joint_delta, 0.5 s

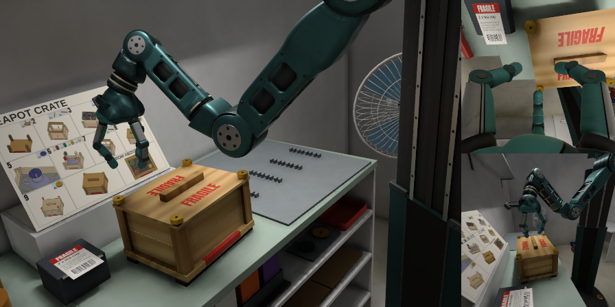R joints 46 36 99 28 -104 149, 454 -318 288, 0 0 -100, -100 1 0, 60, tips 0 -38 153, 33 19 153, -33 19 153. Torso joints 837. Base. Camera 453 574 619, -23 -90 -37, -95 29 -11

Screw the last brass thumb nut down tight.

done
